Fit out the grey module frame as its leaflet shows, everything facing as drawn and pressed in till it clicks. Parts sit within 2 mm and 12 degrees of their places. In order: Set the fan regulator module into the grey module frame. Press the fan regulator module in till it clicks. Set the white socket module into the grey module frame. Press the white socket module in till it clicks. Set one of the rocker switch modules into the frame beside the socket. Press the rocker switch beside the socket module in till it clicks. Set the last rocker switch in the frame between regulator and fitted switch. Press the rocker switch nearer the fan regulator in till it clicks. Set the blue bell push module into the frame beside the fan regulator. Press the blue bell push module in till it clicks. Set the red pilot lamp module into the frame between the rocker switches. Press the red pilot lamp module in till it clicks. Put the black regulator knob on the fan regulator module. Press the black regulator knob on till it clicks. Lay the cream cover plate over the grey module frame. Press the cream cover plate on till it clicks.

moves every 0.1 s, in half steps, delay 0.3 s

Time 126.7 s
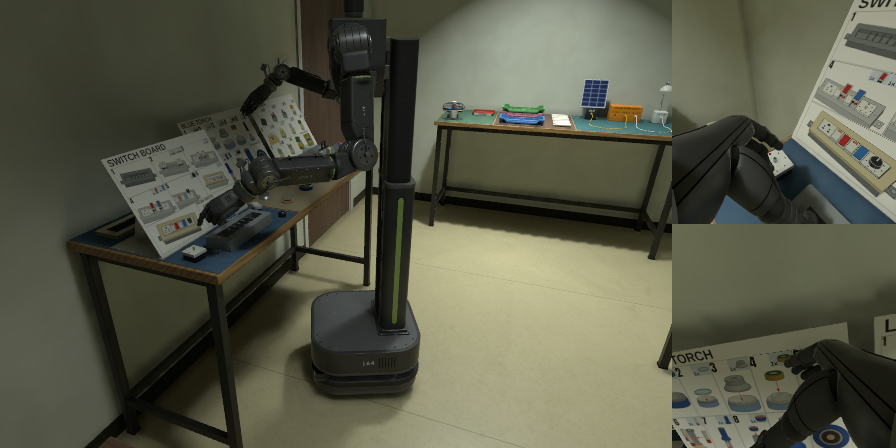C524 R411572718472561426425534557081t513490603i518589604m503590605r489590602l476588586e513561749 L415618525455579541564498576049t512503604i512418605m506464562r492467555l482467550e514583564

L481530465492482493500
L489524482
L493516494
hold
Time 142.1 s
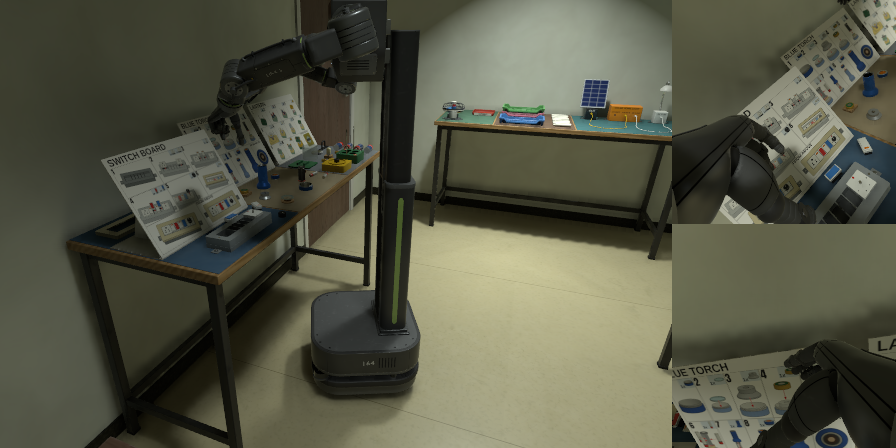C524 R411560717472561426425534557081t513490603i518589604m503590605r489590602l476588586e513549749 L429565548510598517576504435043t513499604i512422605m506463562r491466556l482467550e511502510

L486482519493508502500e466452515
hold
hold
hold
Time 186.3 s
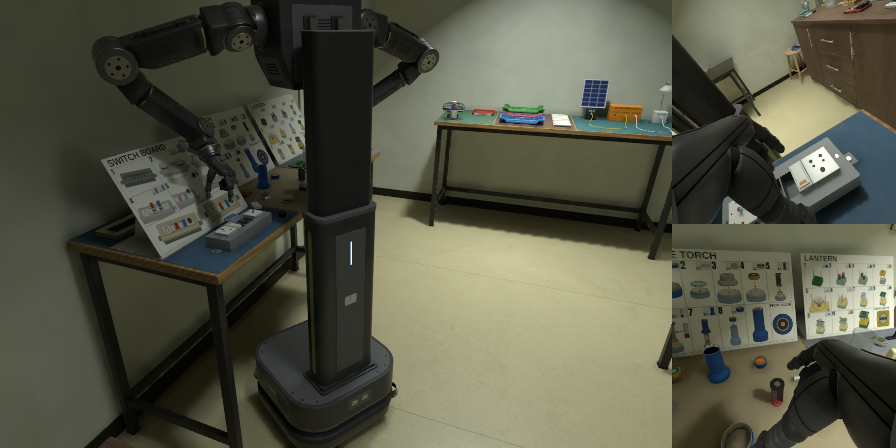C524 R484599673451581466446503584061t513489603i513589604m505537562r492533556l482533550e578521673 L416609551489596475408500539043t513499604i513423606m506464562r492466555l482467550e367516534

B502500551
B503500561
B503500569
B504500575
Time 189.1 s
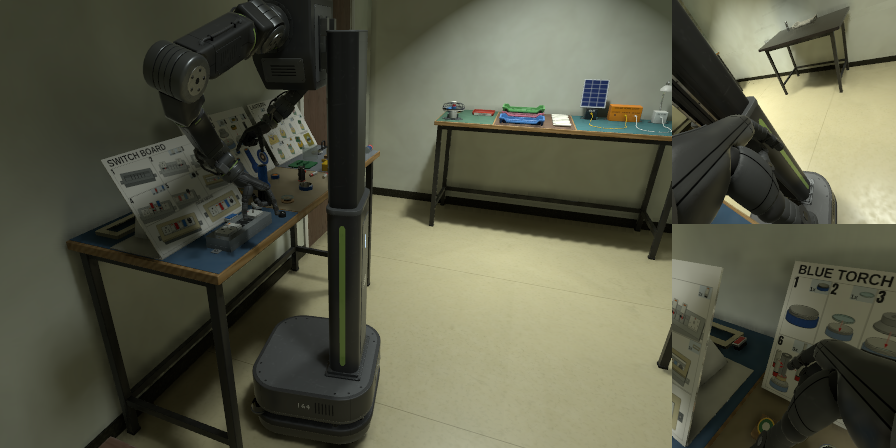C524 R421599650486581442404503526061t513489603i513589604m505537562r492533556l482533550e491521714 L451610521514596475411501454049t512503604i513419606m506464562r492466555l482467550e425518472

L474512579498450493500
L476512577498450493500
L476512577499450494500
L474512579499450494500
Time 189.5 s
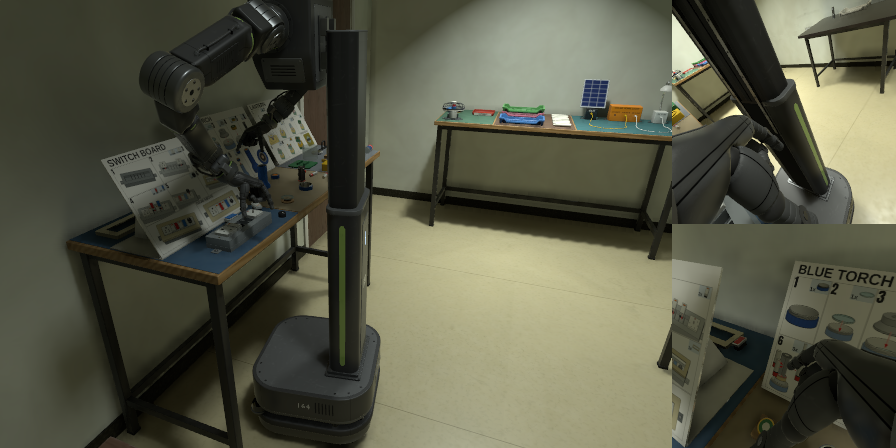C524 R421599650486581442404503526061t513489603i513589604m505537562r492533556l482533550e491521714 L446612534525595479427503432049t512503604i513419606m506464562r492466555l482467550e421524475

L474512579499450494500
L474512579499450494500
L476514577499450494500e485528526
L476512577499450494500
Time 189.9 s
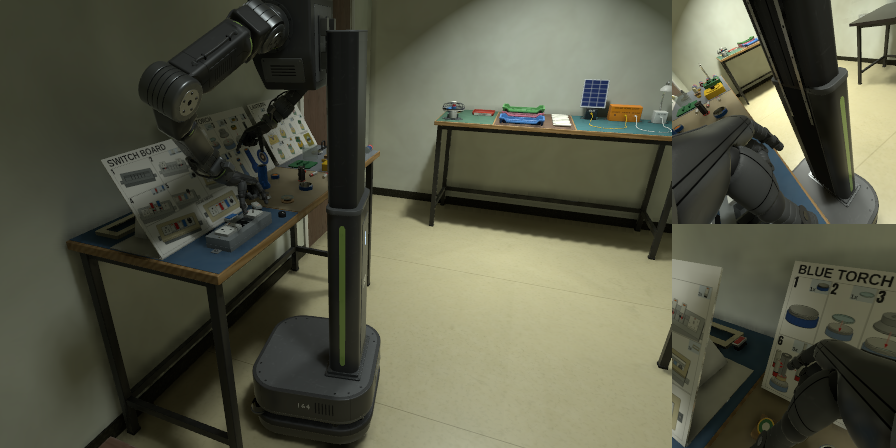C524 R421599650486581442404503526061t513489603i513589604m505537562r492533556l482533550e491521714 L442615548533593486450505414049t512503604i513419606m506464562r492466555l482467550e418529479

L476512577499450494500
L476512577499450494500
L476512577499450494500
L478512577498450493500
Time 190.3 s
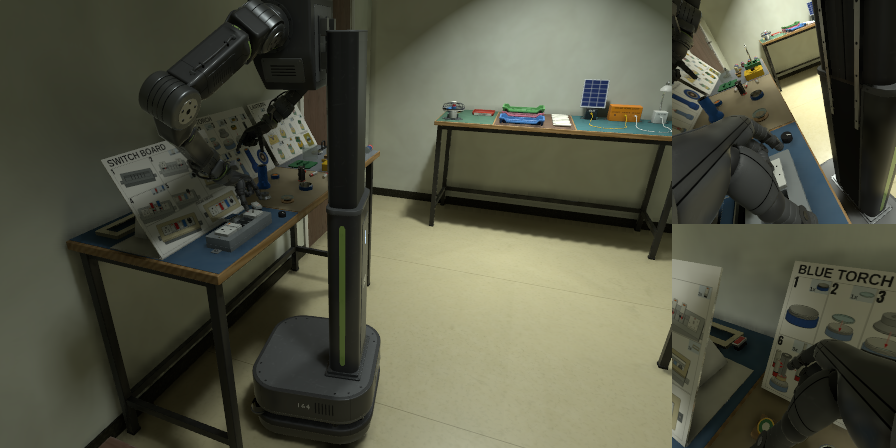C524 R421599650486581442404503526061t513489603i513589604m505537562r492533556l482533550e491521714 L438617561540592495476505403049t512503604i513419606m506464562r492466555l482467550e416533483

L478512577499450494500
L477512578499450494500
L477512576499450494500
L477512576499450494500
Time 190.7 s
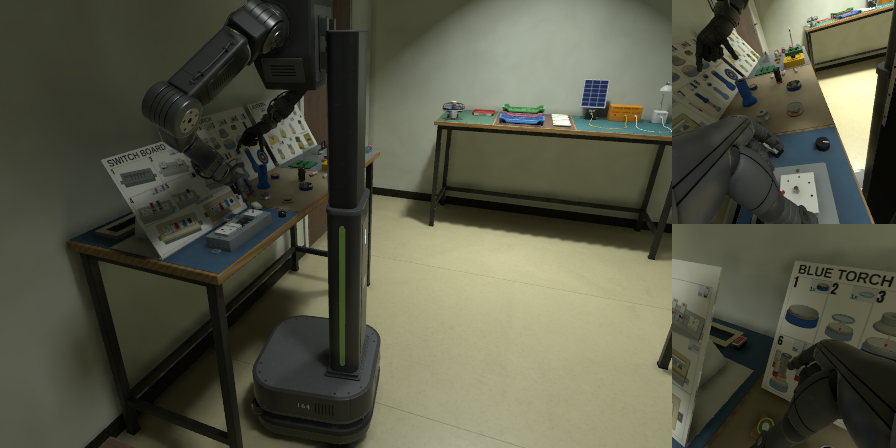C524 R421599651487581442404503526061t513489603i513589604m505537562r492533556l482533550e491521714 L433619575544590505504504400049t512503604i513419606m506464562r492466555l482467550e415539488

L479514573498452496500
L482518569498454496500
L486522560498460496500
L493526548498468499500
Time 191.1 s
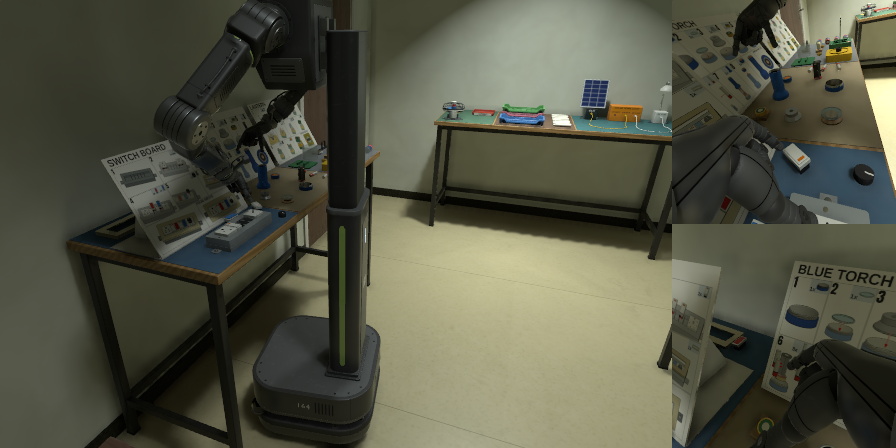C524 R421599651487581442404503526061t513489603i513589604m505537562r492533556l482533550e491521714 L429621588544588517532502405049t513503604i513419606m506464562r492466555l482467550e420548493

L500526533498480499500
L504522518
hold
L503506500500498503500
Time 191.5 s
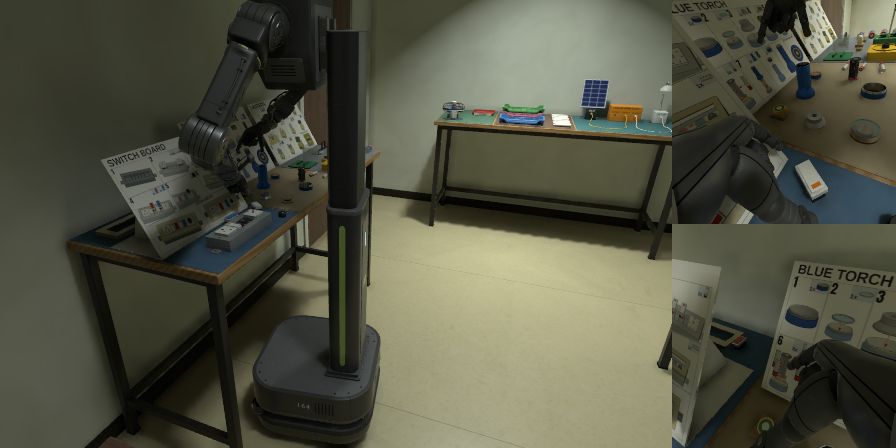C524 R421599651487581442404503526061t513489603i513589604m505537562r492533556l482533550e491521714 L428624597543587524548500413049t513503604i513419606m506464562r492466555l482467550e427556497

hold
hold
hold
L504506501500500500500t500497500i500501500
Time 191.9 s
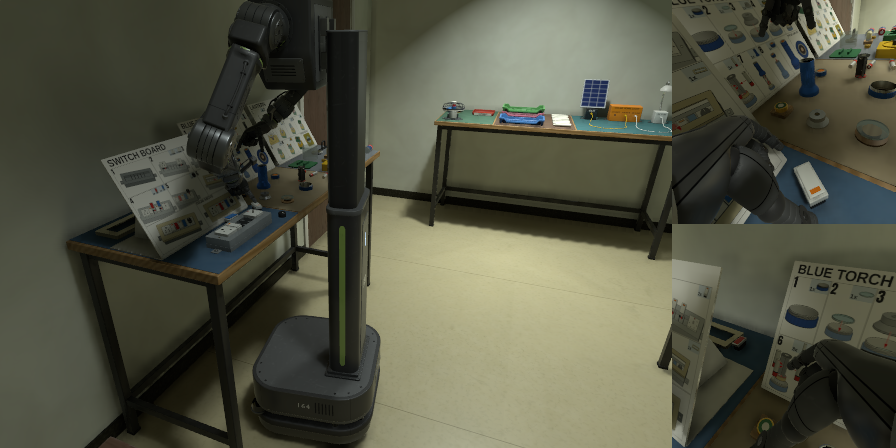C524 R421599651487581442404503526061t513489603i513589604m505537562r492533556l482533550e491521714 L428627598542587525551500414049t513503604i513419606m506464562r492466555l482467550e430559500

L508512503t500494500i500504500
L514522508
L517530511t500495500i500503500
L519536512t500495500i500503500
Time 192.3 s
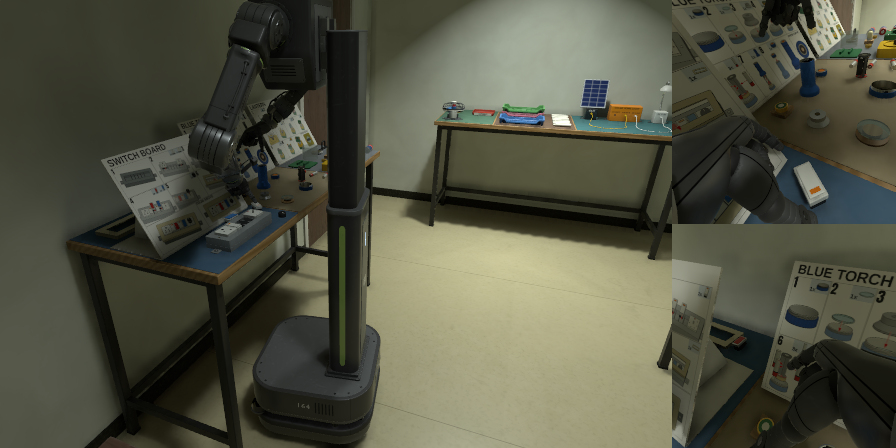C524 R421599651486581442404503526061t513489603i513589604m505537562r492533556l482533550e491521714 L428627599542587525551500414045t513500604i513421606m506464562r492466555l482467550e431559500

L520536510t500495500
L515528507t500496500i500503500
L512520504t500496500i500503500
hold
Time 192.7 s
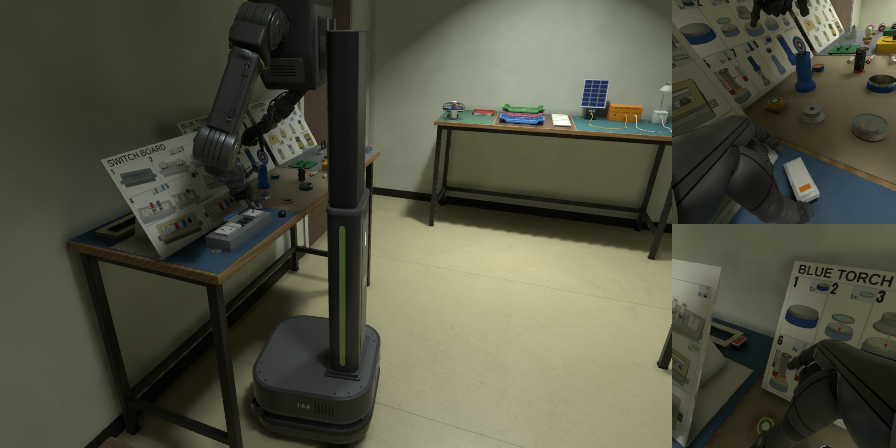C524 R421599651486581442404503526061t513489603i513589604m505537562r492533556l482533550e491521714 L431633601542587525551500414037t513494604i513425606m506464562r492466555l482467550e433562503

Lt500497500i500503500
Lt500496500i500503500
L501500498t500496500
Li500503500
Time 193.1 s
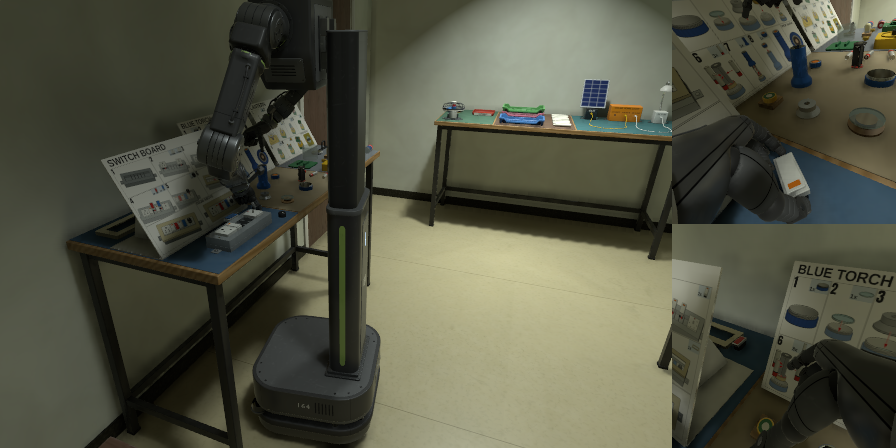C524 R421599651486581442404503526061t513489603i513589604m505537562r492533556l482533550e491521714 L432635601542587525551500414032t513490604i513427606m506464562r492466555l482467550e433563505

Lt500496500i500503500
Lt500501500i500500499
Lt500494499i500506499m500500499
Lt501486498i501514499m500500497r500500498l501500498
Lt502480496i502519497
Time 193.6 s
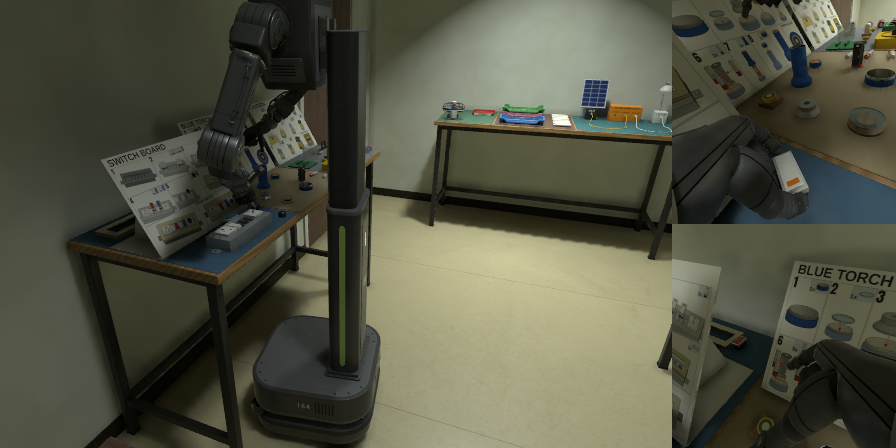C524 R421599651486581442404503526061t513489603i513589604m505537562r492533556l482533550e491521714 L432635601542587525551500414027t513487605i513431606m506464562r492466555l482467550e434563505

Lm500500497r500500497
Lt502479495i502520496m500500497l500500498
Lr500500498
Lm500500497r500500498l500500498
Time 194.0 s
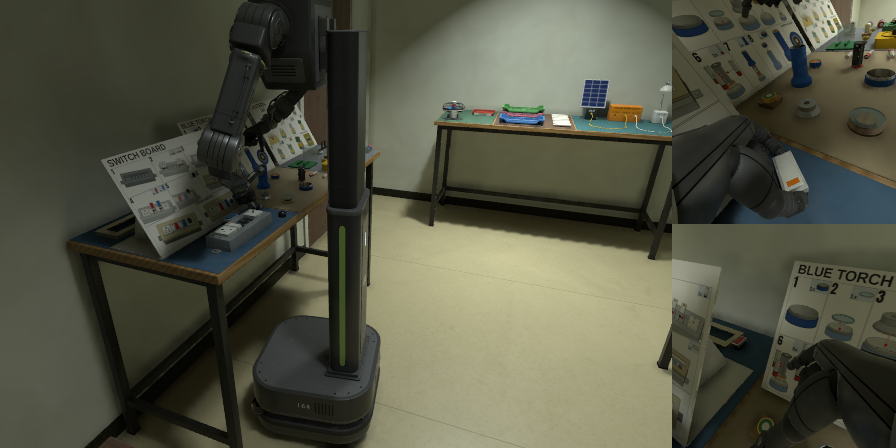C524 R421599651486581442404503526061t513489603i513589604m505537562r492533556l482533550e491521714 L432636601542587525551500414025t513485604i513432605m506464560r492466554l482467548e434563505

hold
Lm500500497r500500498l501499498
hold
L500498497m500499498r500500498l500499498
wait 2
Lr500499499l500499499
hold
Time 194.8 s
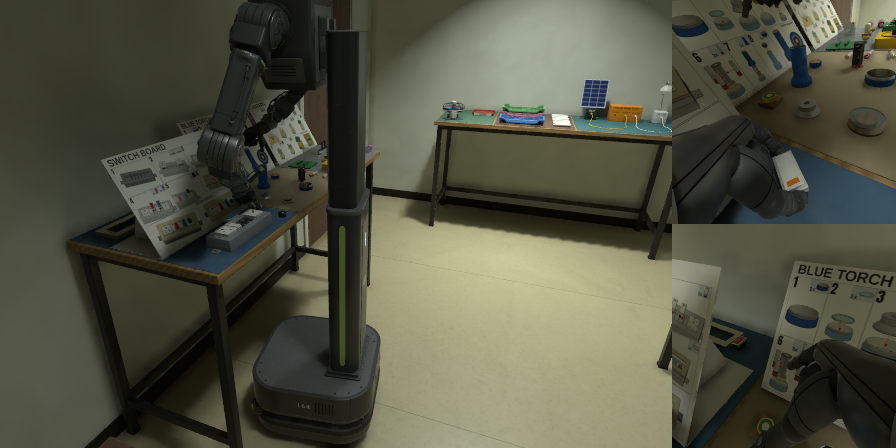C524 R421599651486581442404503526061t513489603i513589604m505537562r492533556l482533550e491521714 L432635601542587525551500414025t513485604i513432605m506463553r492466549l482466544e433563505

hold
L502492497
L502482497r499499499
L502462497
L501444498500502500500
L501428496500508500500
L501426493500514500500
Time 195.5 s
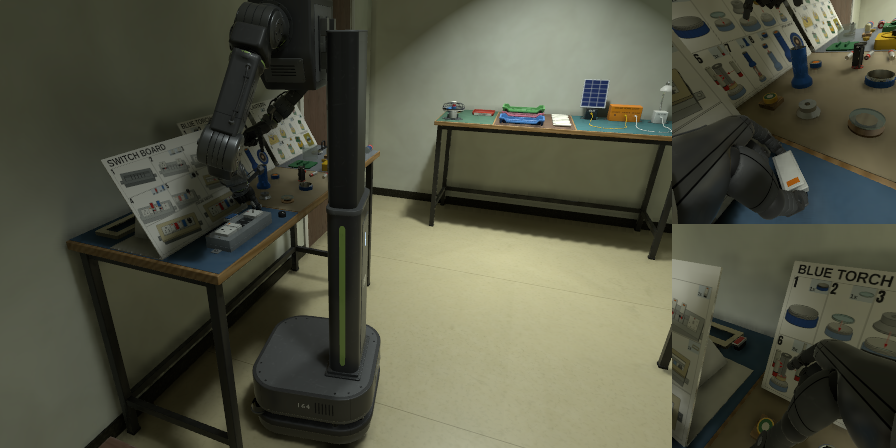C524 R421599651486581442404503526061t513489603i513589604m505537562r492533556l482533550e491521714 L432634601542587525551500414025t513485604i513432605m506463553r492465547l482465543e434563504

L500440487500526500500
L499460482500534500500
L498478476501542498500
L496492472501546498500
